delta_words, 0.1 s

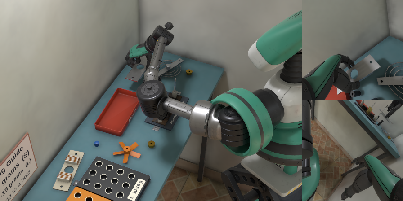R 466 1430 1321, 0 100 1, -99 0 17, 96, tips 15 -12 123, 21 106 124, 4 106 125, -12 107 122, -28 104 102. L -43 1237 1465, 0 100 -1, 91 -1 -42, 48, tips 15 -16 125, 23 -79 125, 6 -79 125, -10 -43 56, -22 -42 50. Base. Camera 2123, 0 70 71, 100 0 0

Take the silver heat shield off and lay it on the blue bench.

R right 0t500500500m500500500r500500500l500500500 L left 13 down 37 away 22 tipaway 1 close 15t503462488i498520496m500521494r500501500l501500500 B500500500
